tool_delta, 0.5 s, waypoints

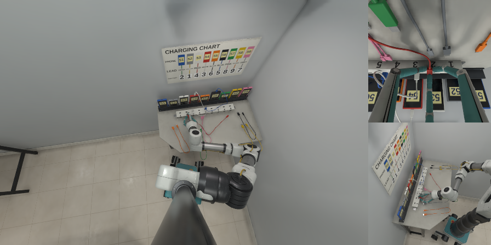R 33 1040 463, -12 61 78, -90 -40 17, 16, tips 0 -15 199, 11 9 199, -13 7 199. Base. Camera 1080, 0 93 36, 100 0 0

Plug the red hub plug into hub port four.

R503498503495493500498t500502500i501497500m502499499 B500500500
